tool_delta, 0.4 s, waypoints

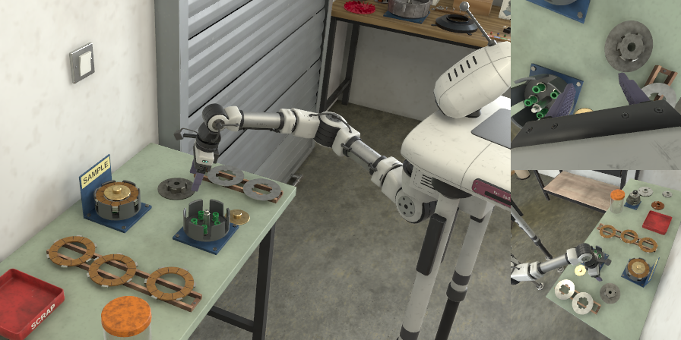R -124 1096 1621, -26 97 2, -13 -5 99, 79. Base. Camera 1202, 3 55 84, 100 -6 0

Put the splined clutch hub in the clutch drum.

R531584548487512551500
